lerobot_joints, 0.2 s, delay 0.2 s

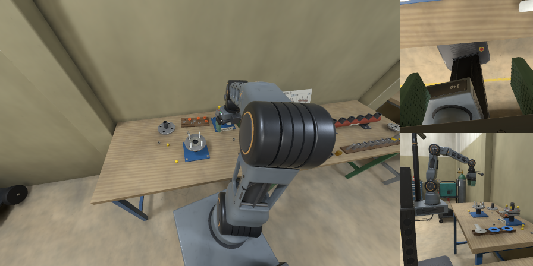R joints 25 1 114 0 65 -19, 387 -151 1162, 0 0 -100, -9 -100 0, 94. Torso joints 583. Base. Head -21 48. Camera 14 138 1610, 63 -24 -74, -36 -93 0
{"j1.pos": 24.8, "j2.pos": 0.9, "j3.pos": 114.2, "j4.pos": 0.0, "j5.pos": 65.2, "j6.pos": -19.4, "grip.pos": 100, "t1.pos": 583.5, "forward.pos": 0.0, "left.pos": 0.0, "turn_left.pos": 0.0, "pan.pos": -20.9, "tilt.pos": 47.7}

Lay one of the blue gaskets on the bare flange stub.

{"j1.pos": 11.1, "j2.pos": 10.2, "j3.pos": 117.8, "j4.pos": 0.5, "j5.pos": 52.4, "j6.pos": -2.9, "grip.pos": 100, "t1.pos": 583.5, "forward.pos": 0.0, "left.pos": 0.0, "turn_left.pos": 0.0, "pan.pos": -20.9, "tilt.pos": 47.7}
